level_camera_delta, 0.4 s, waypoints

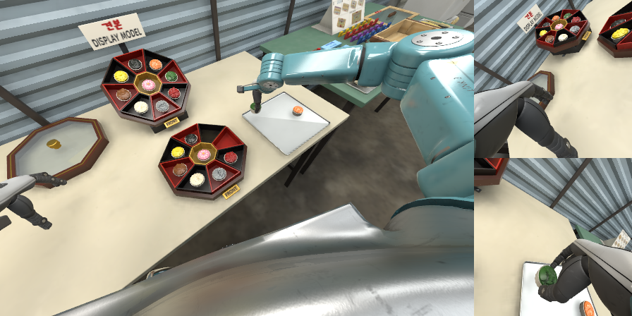R 75 438 530, -1 100 0, -2 0 100, 25, tips 15 19 124, 15 74 125, 7 43 64. L -482 426 136, 0 100 0, 27 0 -96, 96, tips 15 12 123, 21 -105 124, 4 -105 125. Base. Head -19 57. Camera 528, 0 84 54, 100 0 0

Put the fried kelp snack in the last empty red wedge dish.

R443503434499532499485t501510498i501490498m500501499 L500500500t500500500i500499500m500500500 E501500
